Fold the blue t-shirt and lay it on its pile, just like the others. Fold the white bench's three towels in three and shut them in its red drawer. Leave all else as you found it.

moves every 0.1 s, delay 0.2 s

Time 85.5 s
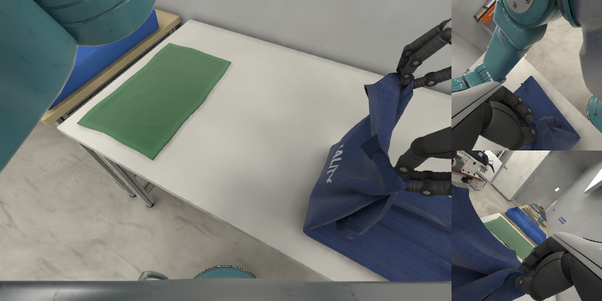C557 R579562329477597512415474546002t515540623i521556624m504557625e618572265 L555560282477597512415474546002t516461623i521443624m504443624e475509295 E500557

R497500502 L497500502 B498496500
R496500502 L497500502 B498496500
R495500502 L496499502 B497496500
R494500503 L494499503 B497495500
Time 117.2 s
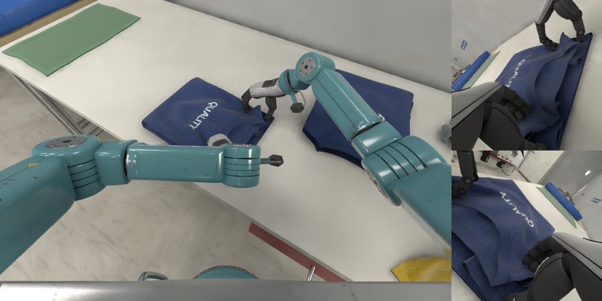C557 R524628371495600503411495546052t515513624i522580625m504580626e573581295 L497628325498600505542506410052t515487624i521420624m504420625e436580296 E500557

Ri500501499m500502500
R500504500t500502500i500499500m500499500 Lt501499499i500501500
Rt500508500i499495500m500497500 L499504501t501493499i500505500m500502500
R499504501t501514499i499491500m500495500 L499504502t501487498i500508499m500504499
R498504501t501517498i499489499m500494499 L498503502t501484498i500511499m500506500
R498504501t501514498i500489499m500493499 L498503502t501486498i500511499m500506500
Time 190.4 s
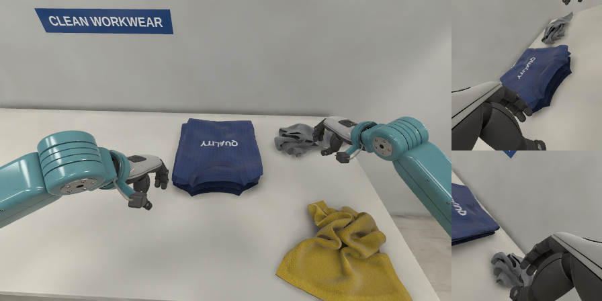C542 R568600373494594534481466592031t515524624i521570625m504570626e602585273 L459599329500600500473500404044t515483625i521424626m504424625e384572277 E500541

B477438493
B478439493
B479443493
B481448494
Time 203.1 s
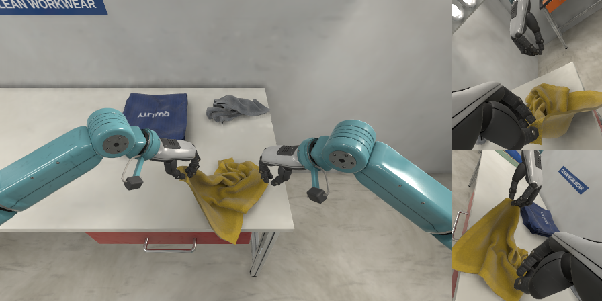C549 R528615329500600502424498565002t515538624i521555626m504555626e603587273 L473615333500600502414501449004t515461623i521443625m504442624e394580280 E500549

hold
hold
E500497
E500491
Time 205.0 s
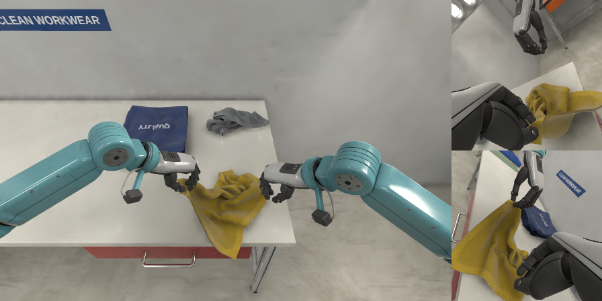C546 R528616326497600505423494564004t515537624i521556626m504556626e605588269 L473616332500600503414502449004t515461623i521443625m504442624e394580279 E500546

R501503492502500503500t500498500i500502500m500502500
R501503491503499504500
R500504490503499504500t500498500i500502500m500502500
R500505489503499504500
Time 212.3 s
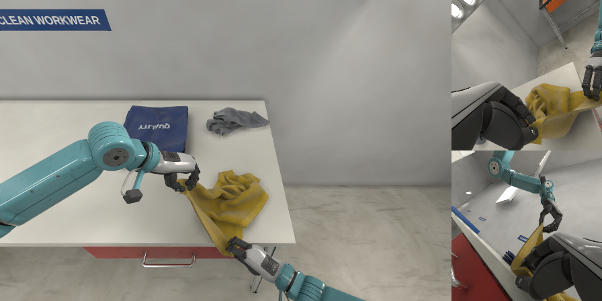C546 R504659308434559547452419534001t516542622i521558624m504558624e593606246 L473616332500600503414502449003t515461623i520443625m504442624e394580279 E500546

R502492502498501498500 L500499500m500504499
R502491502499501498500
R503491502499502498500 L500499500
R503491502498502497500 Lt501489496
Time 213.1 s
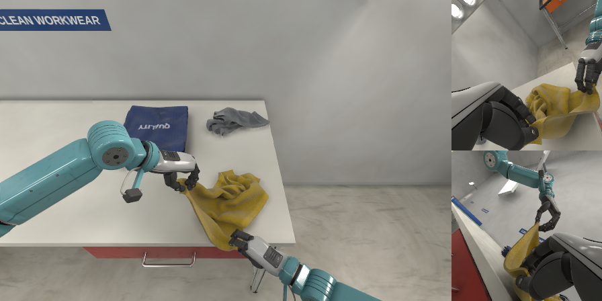C546 R506652310440566546448425540001t516542622i521558624m505558624e598604243 L473615333500600503414502449003t515461623i521444625m504443625e394580279 E500546

R504488503498501497500
R504488503498502497500 L500499500
R504487504497502496500
R503487503497502496500
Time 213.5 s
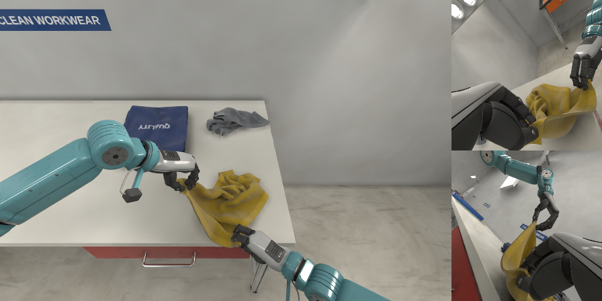C546 R508647311445570545445429544001t516542622i521558624m505557624e600603240 L473615332500600503414502449003t515461623i521444625m504443625e394580279 E500546

R504487504497502495500 L500499500501499500500
R505487504498503495500 L500499500503498500500
R506486504498503495500 L500499499503498499500
R506486504498503494500 L500499498503499499500
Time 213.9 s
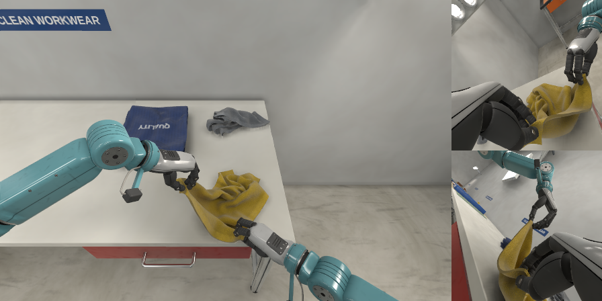C546 R510641313452576543442436550001t516542622i521558624m505557624e600604234 L473614333500600504415502448003t515461623i521444625m504443625e394580279 E500546

R506486506497503494500e490506489 L500500499504499499500
R507486506497503493500 L500500499504498499500
R508485506497503493500 L500499498504498499500
R508486507497504493500 L499499498504498500500
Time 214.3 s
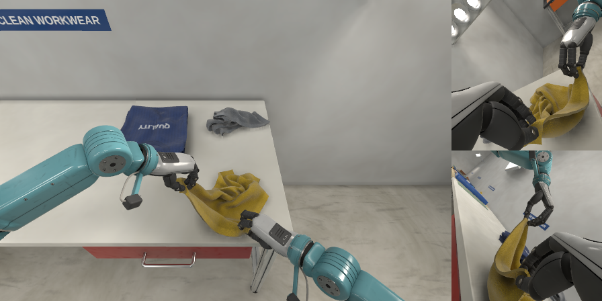C546 R513636315460581542439442554001t516542622i521557624m505557624e598605231 L473614332501600509416506446003t515461623i521444625m504443625e393581277 E500546

R508486508497504493500 L499500498504497500500
R509485508497504492500 L500500498504497499500
R509484508497504492500 L500499498504498499500
R509484508497504492500 L500500498505498499500i499509497
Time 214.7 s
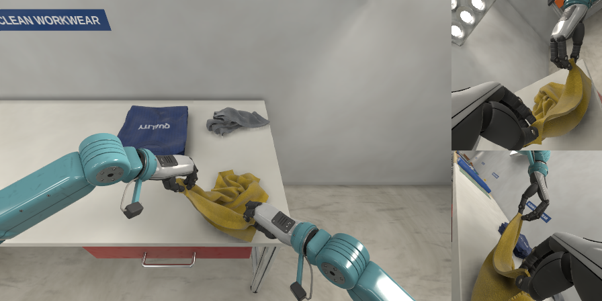C546 R517630317471587540436451560001t516541622i521557624m505557624e594607230 L473614332502599515418510443003t515461623i521444625m504443625e392582275 E500546

R508484509497504492500 L500500498505497499500
R508483509497504492500 L500500498505497499500
R508483509497504491500 L500500498505498500500t502488496
R506482510496505491500 L500500498505498500500
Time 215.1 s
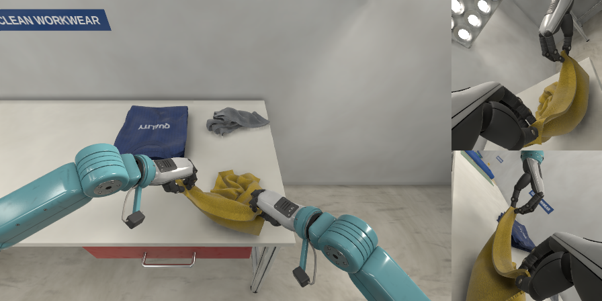C546 R521624321484591537435462565001t516541622i521557624m505557623e591608235 L473614331502598522420515441003t515461623i521444625m504443625e391583272 E500546

R505481510496505491500 L500499498505497499500
R505480509497504492500 L499498499505497499500m500504498
R505479509499502494500 L499497499505498499500i500510496
R504477510501500496500 L500494501504498499500
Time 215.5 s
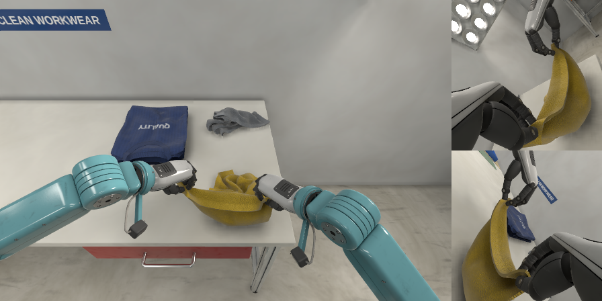C546 R525615325499595533435475572001t516541622i521557624m505557623e586609248 L473613331502595530423521440003t515461623i521444625m504443625e390586268 E500546

R504476510503499498500 L500489502504498500500
R504475510504499499500 L500483504505498500500
R504477510504498500500 L499481505504498500500
R502485506 L499487503
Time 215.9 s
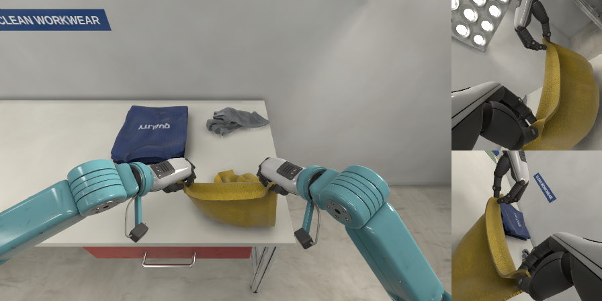C546 R526606329503594535434475571001t516541622i521557624m505557623e585607255 L472610331502594535425525439003t515461623i522444625m504443625e390586268 E500546

L500495501501500500500
R500499500
L500500500
hold
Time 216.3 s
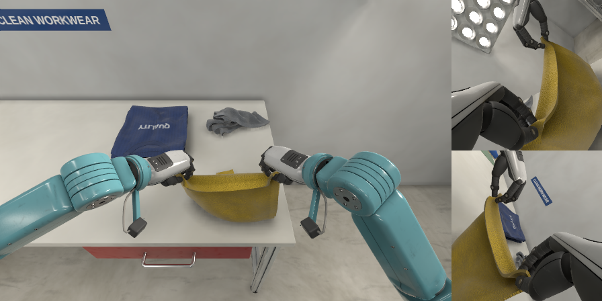C546 R527601331502593538433473569001t516541622i521557624m505557623e586606259 L472605333502592538426527439003t515461623i522444625m504443625e390585269 E500546

R501498501501500500500 L500497501
R502488505502499500500 L499486504502499500500
R503478509504499500500 L499475507504498500500
R503473511504499500500 L499469508504498500500
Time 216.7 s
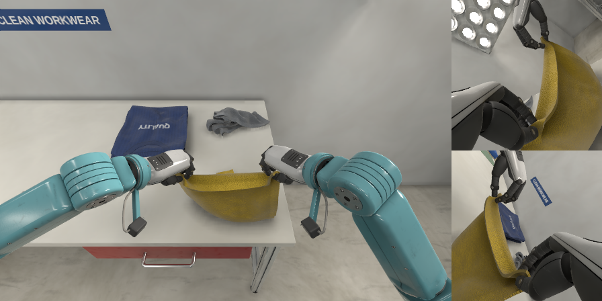C546 R527599332502592539433472569001t516541622i521557624m505557623e586605261 L472603333502592539426527439003t515461623i522444625m504443625e390585270 E500546

R502473511504498500500 L499467508504498500500
R502473510504498500500 L499467509504498500500
R502473509504498499500 L500467509504499500500
R502473509504498500500 L499468508504499499500
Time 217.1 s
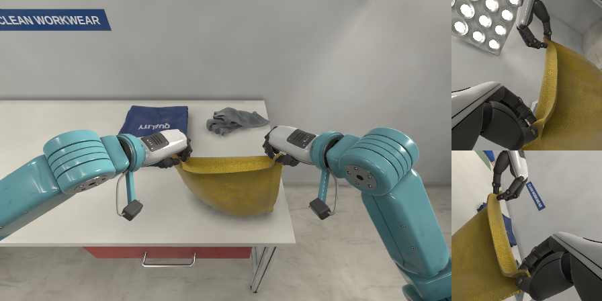C546 R528587337501590544431468565001t516541622i521557624m505557623e586601269 L472589337500589545428531438003t515461623i522444625m504443625e392581276 E500546

R501474509504499500500 L499470507504498499500
R501475508504499500500 L499473506504498500500
R501476507504499500500 L500475506504499500500
R501477506504500500500 L500476505504500500500
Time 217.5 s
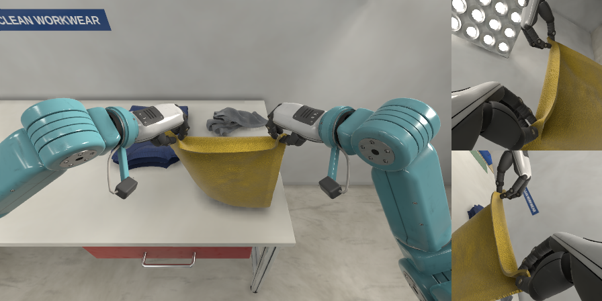C546 R529577340500587549430465562001t516541622i521557624m505557623e586597275 L472578340500587549429535439003t515461623i522444625m504443625e393578280 E500546

R501477506504500500500e494490514 L499477505504500500500
R500478505503500500500 L499477505503500500500
R500478505503500500500 L499478505503500500500
R501479505503500500500 L500479505503500500500
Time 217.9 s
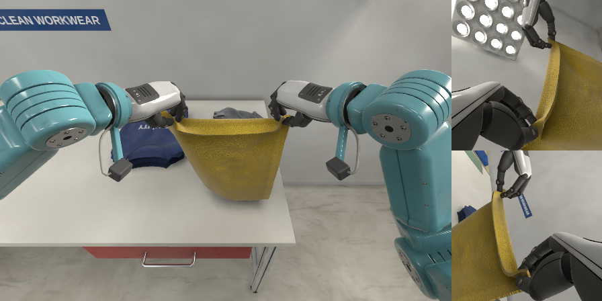C546 R529567343500584554429462560001t516541622i521557624m505557623e585593281 L471567343500584554429538440003t515461623i522444625m504443625e394574284 E500546

R501480505503500500500 L500480504503500500500
R500481505503500500500 L500481504503500500500
R500481504 L499481504503500500500
R500482504502500500500 L499482504
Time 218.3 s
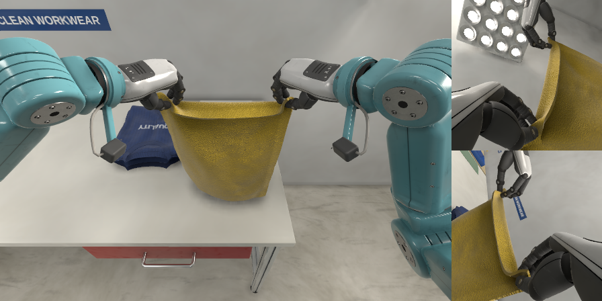C546 R529558345500582557429459558001t516541622i521557624m505557623e583588287 L471558344500582557429540442002t515461623i522444625m504443625e396569288 E500546

R501483504503500500500 L500483503502500500500
R501484503 L500484503502500500500
R500484503502500500500 L500484503503500500500
R500485503502500500500 L500485503
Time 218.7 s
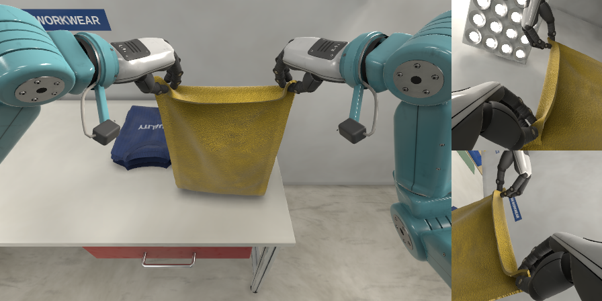C546 R529551347500580560429457557001t516541622i521557624m505557623e582583291 L471551346500580560429542444002t515461623i522444625m504443625e397565291 E500546

R500486502502500500500 L500486503502500500500
R501487502502500500500 L500487503502500500500
R500488502502501500500 L500487502502500500500
R500488502502501500500 L500488502502500500500
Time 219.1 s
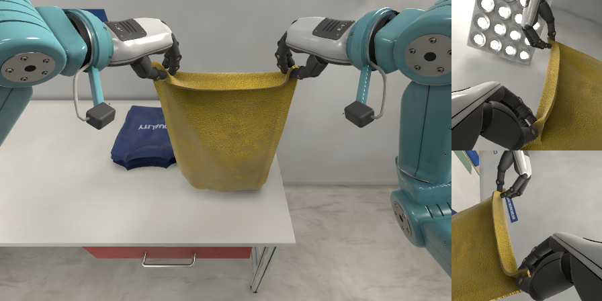C546 R529544348500578562429456555001t516541622i521557624m505557623e581578295 L471544348500578563429544445002t515461623i522444625m504443625e398561293 E500546

R500489502502500500500 L499489502
R500489502 L499490502501499500500
R500490502501500500500 L500490502501499500500
R500490501501500500500 L500490502502500500500
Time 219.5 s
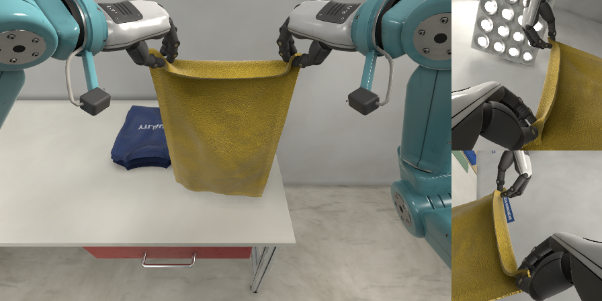C546 R529540349500577564429455554001t516541622i521557624m505557624e581575297 L471540349500577564429545446002t515460623i522444625m504443625e399559295 E500546

R500491501502500500500 L500491501
R500492501 L500492501
R500492501501500500500 L500492502501500500500
R500492501501500500500 L500492502502500500500
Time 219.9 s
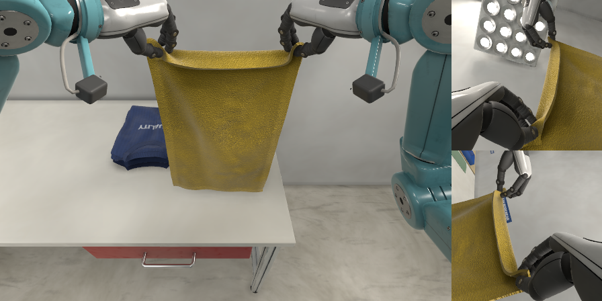C546 R529535350500575566430453554001t516541622i521557624m505557624e580572299 L471535349500576565429546446002t515460623i522444625m504443625e400557296 E500546

R500492501 L500492501
R500493501501500500500 L500492501501500500500
R501493501 L500493501501500500500
hold
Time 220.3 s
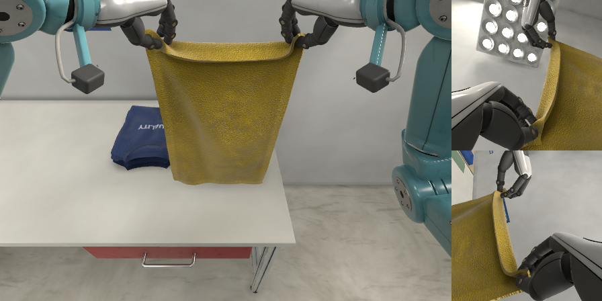C546 R529532350500575566430453553001t516541622i521557624m505557624e580570300 L471532350500575567429547447002t515460623i522444625m504443625e401555297 E500546

hold
R500500500
hold
hold
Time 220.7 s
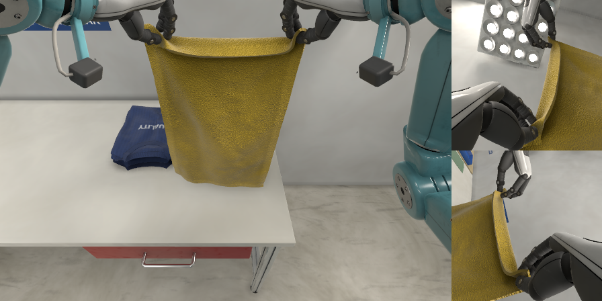C546 R529531350500574567429453553001t516541622i521557624m505557624e580568300 L471531350500574567429548448002t515460623i522444625m504443625e401554297 E500546

hold
hold
hold
hold
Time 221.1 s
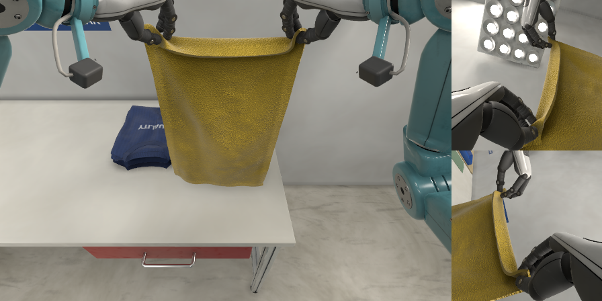C546 R529531350500574567430453553001t516541622i521557624m505557624e580568300 L471531350500574567429548448002t515460623i522444625m504443625e401554297 E500546

hold
hold
hold
hold
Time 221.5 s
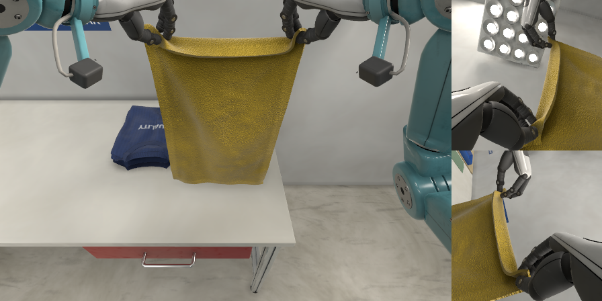C546 R529531350500574567430453553001t516541622i521557624m505557624e580568300 L471531350500574567429548448002t515460623i522444625m504443625e401554297 E500546

hold
hold
hold
hold
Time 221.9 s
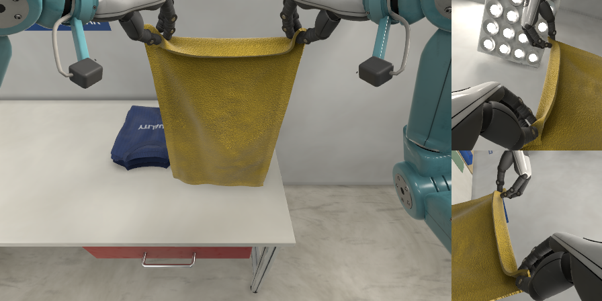C546 R529531350500574567430453553001t516541622i521557624m505557624e580568300 L471531350500574567429548448002t515460623i522444625m504443625e401554297 E500546

hold
hold
hold
hold
hold
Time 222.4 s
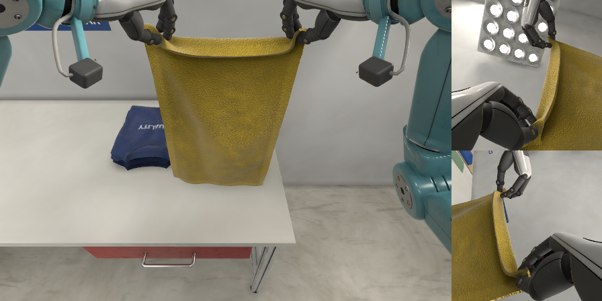C546 R529531350500574567430453553001t516541622i521557624m505557624e580568300 L471531350500574567429548448002t515460623i522444625m504443625e401554297 E500546

hold
hold
hold
B500502500
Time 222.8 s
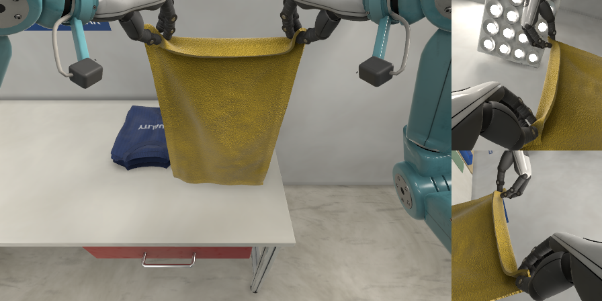C546 R529531350500574567430453553001t516541622i521557624m505557624e580568300 L471531350500574567429548448002t515460623i522444625m504443625e401554297 E500546

B500507500
B500513500
B500520500
B500527500
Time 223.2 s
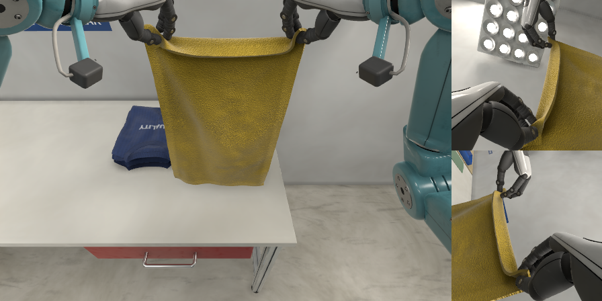C546 R529531350500574567430452553001t516541622i521557624m505557624e580568300 L471531350500574567429547448002t515460623i522444625m504443625e401554297 E500546

B500532500
B500538500
B500543501
B500548501
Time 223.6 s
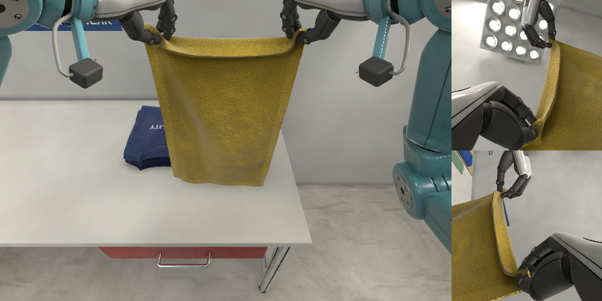C546 R529531350500574567430453553001t516541622i521557624m505557624e582568300 L471531350500574567429547447002t515460623i522444625m504443625e403554297 E500546

B500552500
B500557500
B500561500
B500564500
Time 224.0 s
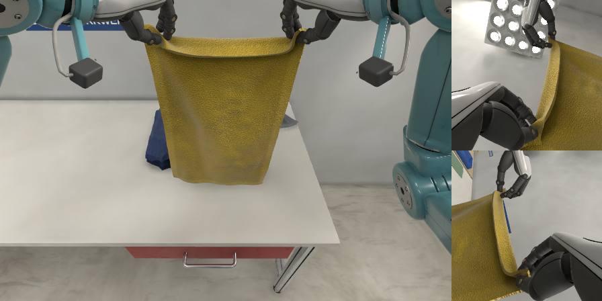C546 R529531350500574567430452553001t516541622i521557624m505557624e579568300 L471531350500574567429547448002t515460623i522444625m504443625e401554297 E500546

B501566501
B501569501
B500571500
B500572500
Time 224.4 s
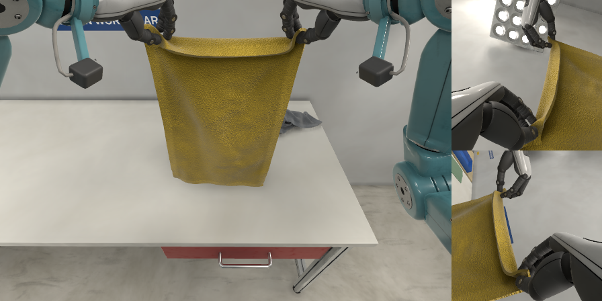C546 R529531350500574567430453553001t516541622i521557624m505557624e583568300 L471531350500574567429547448002t515460623i522444625m504443625e405554297 E500546

L499499499 B500572501
B500572501
B500571500
B500571500
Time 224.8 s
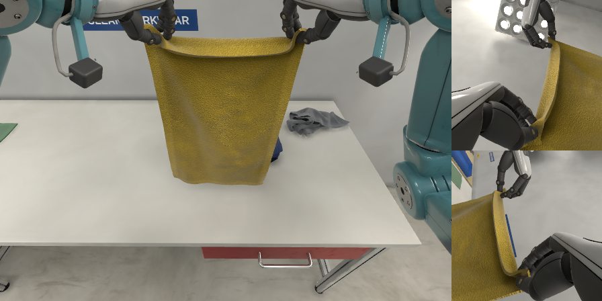C546 R529531350500574567430453553001t516541622i521557624m505557624e580568300 L471531350500574567429547448002t515460623i522444625m504443625e401554297 E500546

B500569500
B500567501
B500564501
B500561500
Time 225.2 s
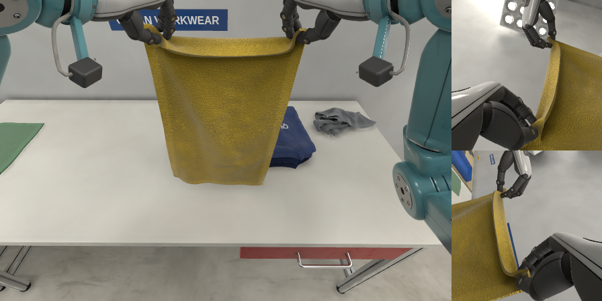C546 R529531350500574567429453553001t516541622i521557624m505557624e584568300 L471531350500574567429548448002t515460623i522444625m504443625e405554297 E500546

B500557500
B500552500
B501548500
B501543500
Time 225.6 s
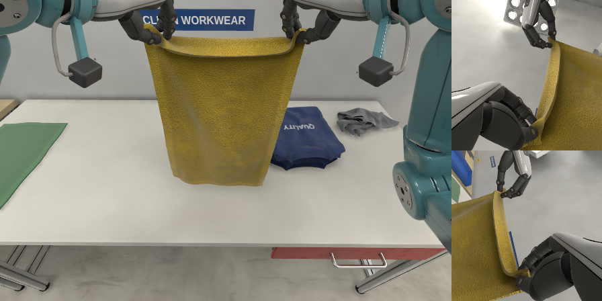C546 R529531350500574567429453553001t516541622i521557624m505557624e583568300 L471531350500574567429548448002t515460623i522444625m504443625e404554297 E500546

B500538501
B500532501
B500526500
B500520500
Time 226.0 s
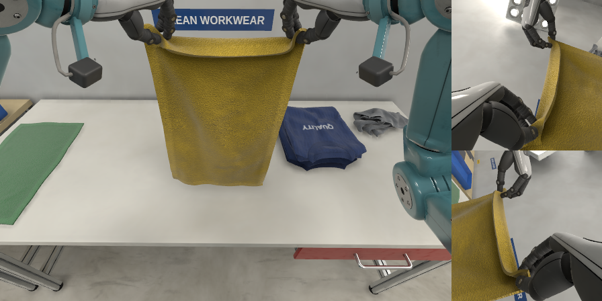C546 R529531350500574567429453553001t516541622i521557624m505557624e582568300 L471531350500574567429548448002t515460623i522444625m504443625e403554297 E500546

B500514500
B500508500
hold
hold
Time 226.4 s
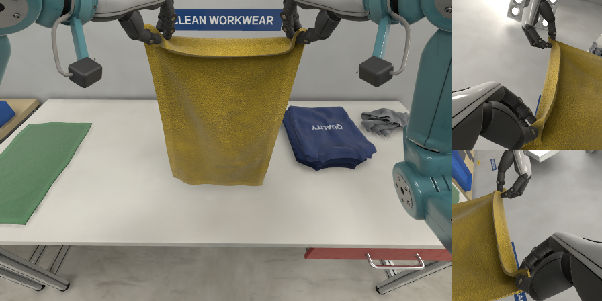C546 R529531350500574567429453553001t516541622i521557624m505557624e580568300 L471531350500574567429548448002t515460623i522444625m504443625e402554297 E500546

hold
hold
hold
hold
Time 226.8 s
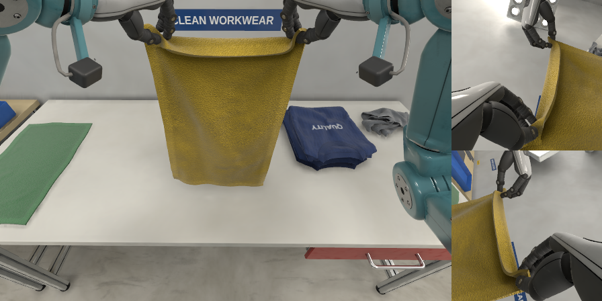C546 R529531350500574567430453553001t516541622i521557624m505557624e580568300 L471531350500574567429547448002t515460623i522444625m504443625e401554297 E500546

hold
hold
hold
hold
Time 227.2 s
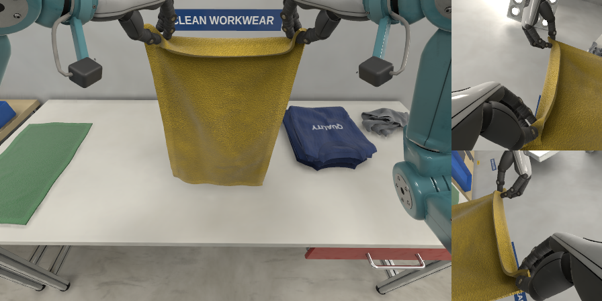C546 R529531350500574567430453553001t516541622i521557624m505557624e580568300 L471531350500574567429547448002t515460623i522444625m504443625e401554297 E500546

hold
hold
hold
hold
